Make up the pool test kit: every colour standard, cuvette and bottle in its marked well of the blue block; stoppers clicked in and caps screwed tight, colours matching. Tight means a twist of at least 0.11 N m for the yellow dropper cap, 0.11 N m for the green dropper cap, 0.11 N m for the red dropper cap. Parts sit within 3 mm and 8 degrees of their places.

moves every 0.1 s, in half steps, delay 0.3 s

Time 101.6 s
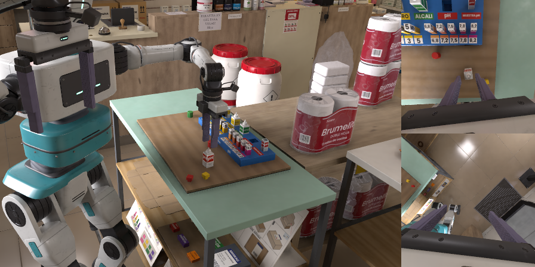C527 R436585431500600500451500413128e367547444 L514671566500600500552500414044e494605639

L500500500
L500514500
L500538500
L500554500
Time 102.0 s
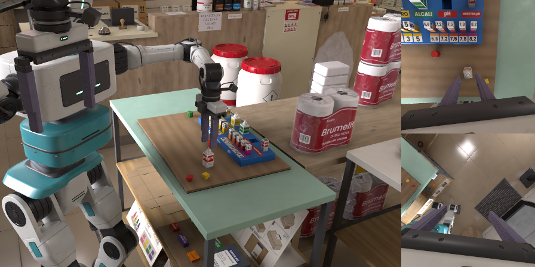C527 R435585431500600500451500413128e367547444 L513671566500600500552500415044e494605639

L500558500
L500548500
L500530500
L500514500500500500477
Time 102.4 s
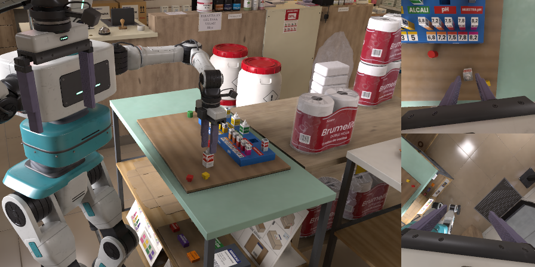C527 R435585431500600500451500413128e367547444 L513678566500600500552500415044e494608639

hold
hold
hold
hold
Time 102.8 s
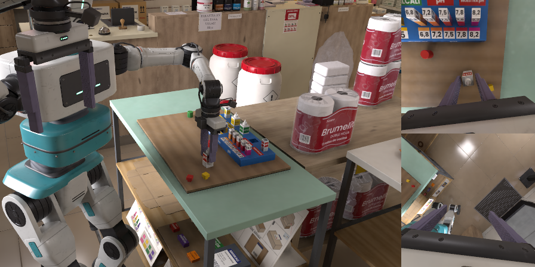C527 R435585431500600500451500413128e367547444 L513686566500600500552500415044e494610638

hold
L504484501498502499491
L507458505
L517438517500502500500
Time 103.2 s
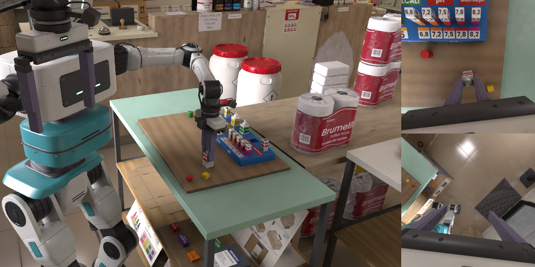C527 R435585431500600500451500413128e367547444 L513686566500600500552500415029e494610638

L537428533502504501500
L559434549502506501500
L574452561500506500500
L582470568500506500500
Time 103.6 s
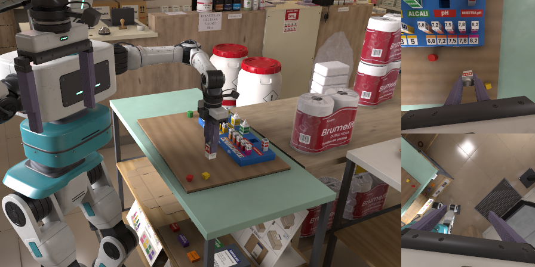C527 R435585431500600500451500413128e367547444 L516675569500600499551499414029e493608640

L585480571500506500500
Re500502500 L587486570501506498500e499490502
L588488573501508498500e505488493
L585500571503508499500
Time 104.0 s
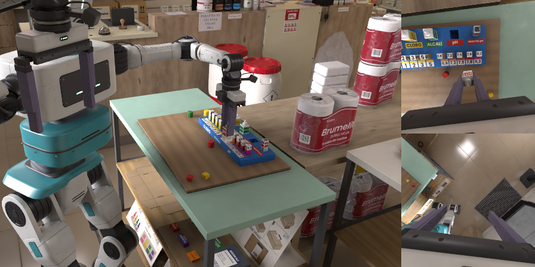C527 R435585431500600500451500413128e367547444 L533666583499600499546500411029e491605644

L582520568503506497500
L567540554501506496500
L541556532
L520554514
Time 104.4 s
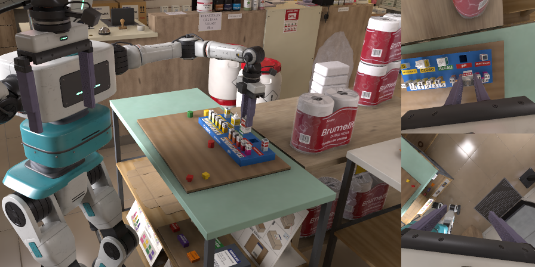C527 R435585431500600500451500413128e367547444 L552665598498600499541500409029e492603643

L507538505501502498500
L502520501
L500508500
hold
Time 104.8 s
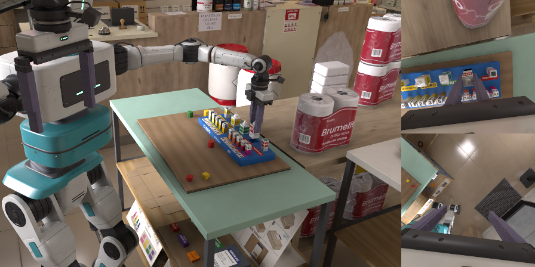C527 R436585431500600500451500413128e367547444 L560675605499600499539500408029e494607640

hold
hold
L498506499
L498512499
L498518499
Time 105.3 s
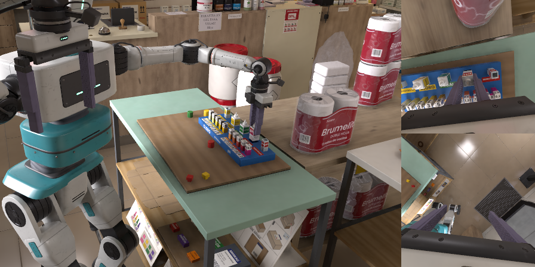C527 R435585431500600500451500413128e368547444 L560677605500600499539499408029e494607640

L500524500
L500524500
L500522500
hold
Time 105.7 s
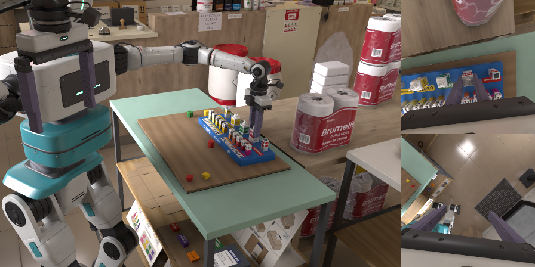C527 R435585431500600500451500413128e368547444 L560680605500600499539500408029e493608640

hold
L500502500
hold
L500502500500500500515
hold
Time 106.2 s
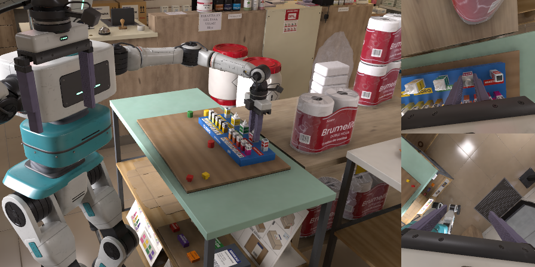C527 R435585431500600500451500413128e368547444 L560684605500600499539500408029e494610640

hold
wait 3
L500494500
L500466500
L501432498
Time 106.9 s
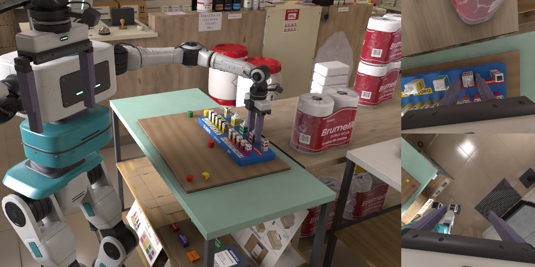C527 R435585431500600500451500413128e368547444 L560684605500600500539500408044e494610640

L497402497500502500500
L488394487500504500490
L458436457500514500500
L427488425502522501500
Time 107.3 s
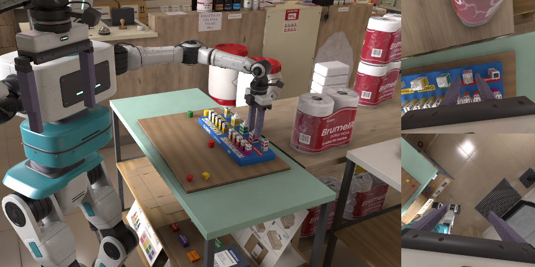C527 R436585431500600500451500413128e368547444 L560676605500600499539499408044e493607640

L413522411502526501500e496500505
L412536408499528502500
L412540408499526504500
L410542408499526504500
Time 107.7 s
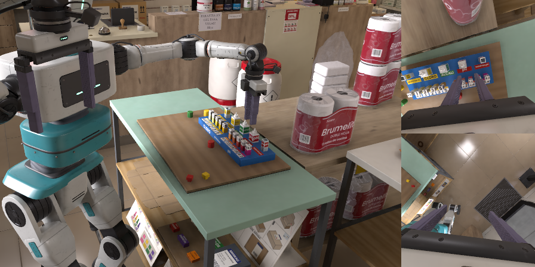C527 R435585431500600500451500413128e368547444 L551662595501600500529500404034e492604642

L410542408499528502500
L412540408497528501500
L414540409497526501500e524510451
L414538409499526502500
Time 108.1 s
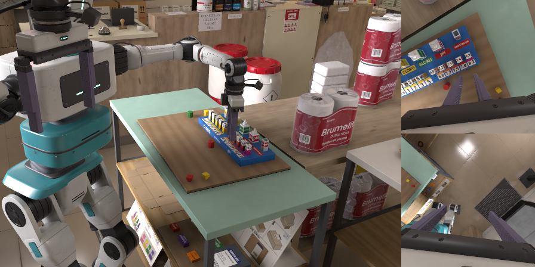C527 R436585431500600500451500413128e368547444 L532670575501600501509501400034e494605640

L417536412499526502500
L421536418499524502500
L437528434497516501500
L455520454498508499500
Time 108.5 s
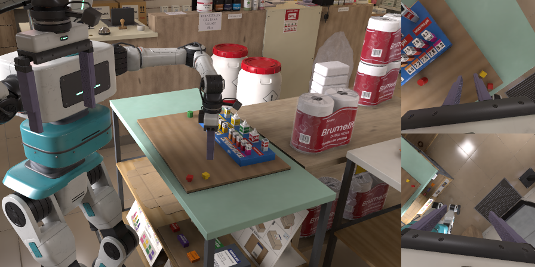C527 R435585432500600500451500413128e368547444 L512679555501600500488500401034e499608629

L477510477500504500500
hold
L500500500
hold
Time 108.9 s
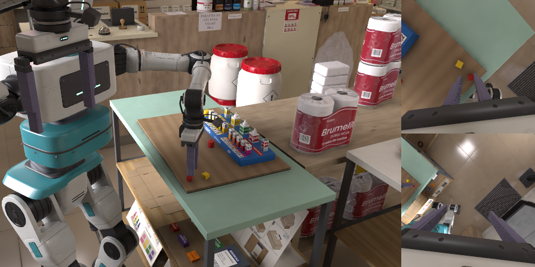C527 R435585431500600500451500413128e368547444 L499685542500600500476500403034e503612615

L500502500
L500514500498506499500
L499524502498510499500
L499522502500508500500
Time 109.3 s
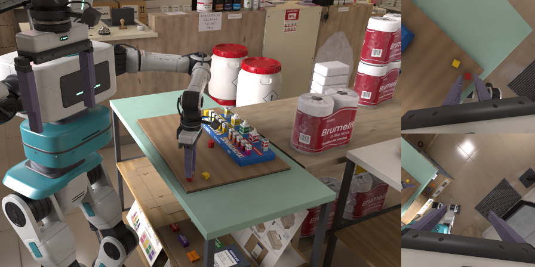C527 R435585431500600500451500413128e368547444 L497686540500600500475500403034e503612614

L500514500500502500478
L500508500
L500502500500500500500
L500500500
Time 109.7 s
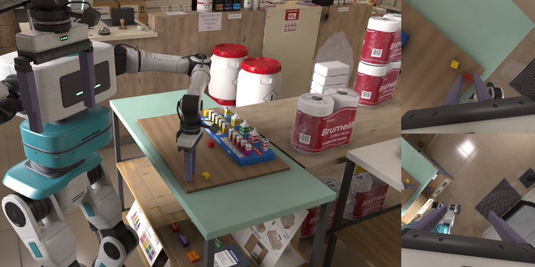C527 R435585431500600500451500413128e368547444 L497689540500600500471500404034e503614615

hold
hold
L502496501
L507472505500496500500
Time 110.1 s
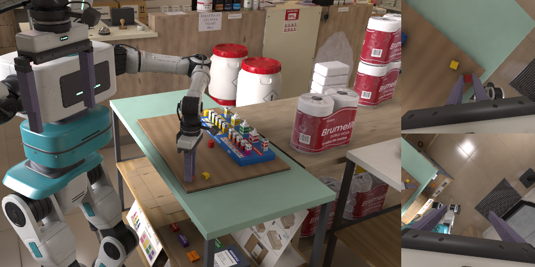C527 R435585431500600500451500413128e368547444 L497690540500600500470500405020e503615615

L517448511500490500500
L541438528499484502500e496462528
L565440545499478502500e491464542
L582456555500474500500
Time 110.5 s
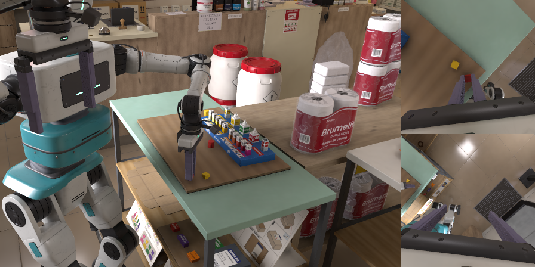C527 R436585431500600500451500413128e368547444 L498688540500600500471500404019e503614615

L593472561502474501500
L596482563502474501500
L596486563501474498500
L596488565501474498500
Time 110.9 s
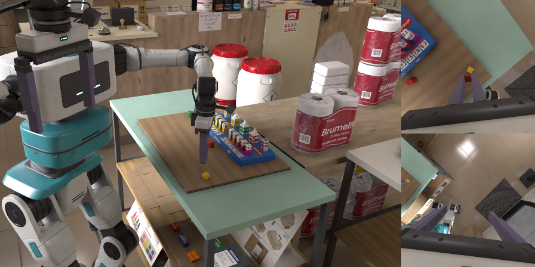C527 R435585431500600500451500413128e368547444 L511676549500600499487499401019e501607624

L596488565501474498500
L598486564501474498500
L598486564501474498500
L596488563501474498500
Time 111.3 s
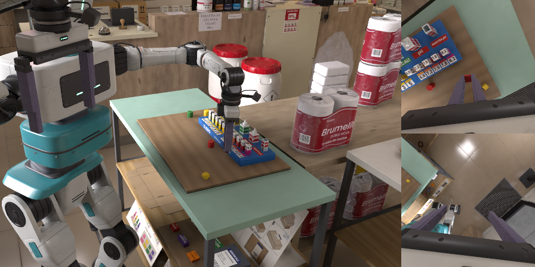C527 R435585431500600500451500413128e368547444 L532672563499600499507499400019e498606630

L593490560501476496500
L581494551503480497500
L564502540503484499500
L537512522501490498500
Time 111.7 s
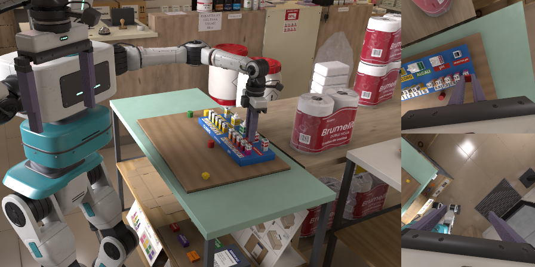C527 R435585431500600500451500413128e368547444 L554669578499600499527499404019e499605629

L512516507
L503512499
hold
hold
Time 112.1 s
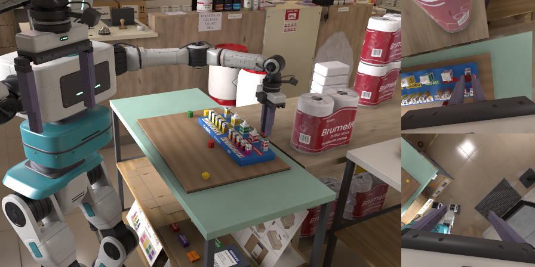C527 R436585431500600500451500413128e368547444 L567669586499600499539500408019e502605622

L498500499
hold
hold
L500504500
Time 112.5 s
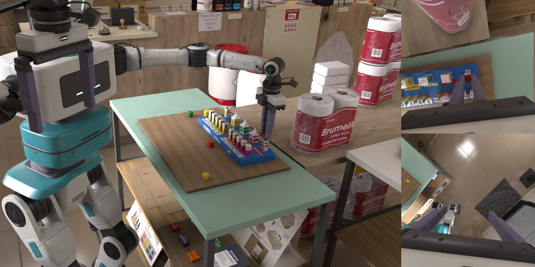C527 R435585431500600500451500413128e368547444 L568671586500600499539499408019e501606622

L500510500
L501514498
L500518500
L500520500
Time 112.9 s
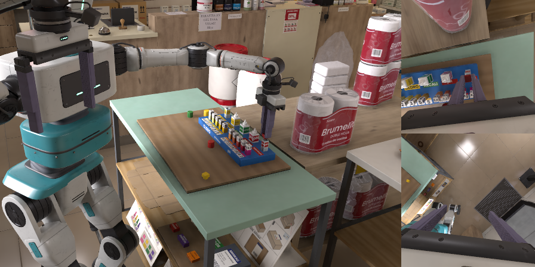C527 R435585431500600500451500413128e368547444 L568671586500600499539499408019e501606622

L500520500
L500526500
L499532502502500501500
L499532502
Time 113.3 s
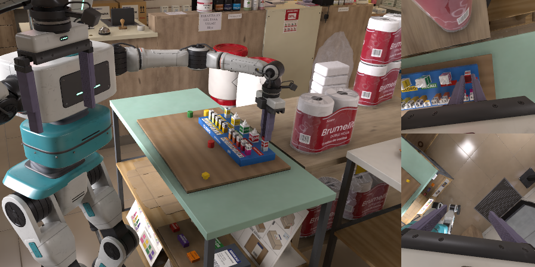C527 R435585431500600500451500413128e368547444 L568674586500600499539499408019e501607622

L499528502
L499518502
L499506502
L499496502
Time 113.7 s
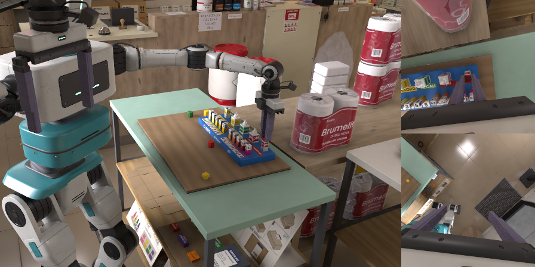C527 R435585431500600500451500413128e368547444 L568675586501600500539499408019e501608622

L500490500
L500488500
hold
hold
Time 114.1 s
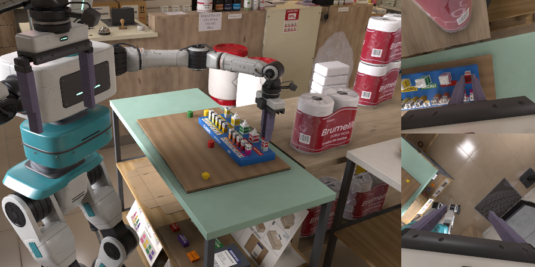C527 R436585431500600500451500413128e368547444 L568674586500600500539500408019e501607622

hold
L500510500
L500518500
L500514500
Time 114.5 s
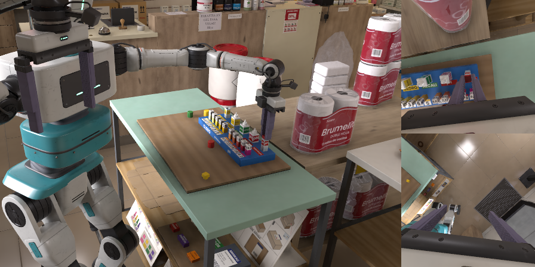C527 R436585431500600500451500413128e368547444 L568673586500600500539500408019e501607622

L500508500
hold
hold
L500508500500500500515
